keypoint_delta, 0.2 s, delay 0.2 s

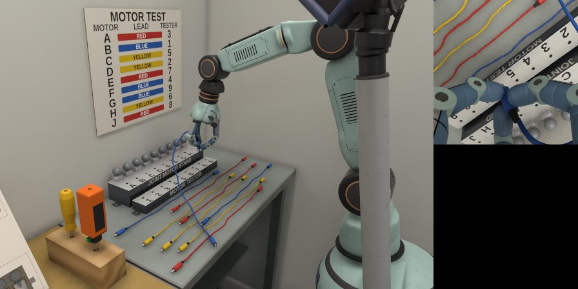R -44 408 1012, -17 98 3, -97 -18 17, 8, tips 0 -11 142, 12 4 132, -12 4 132. Base. Camera 587, 1 37 93, 100 -3 0

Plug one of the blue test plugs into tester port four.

R442542498466494520486492527t500503498i487496491m513496491 B500500500
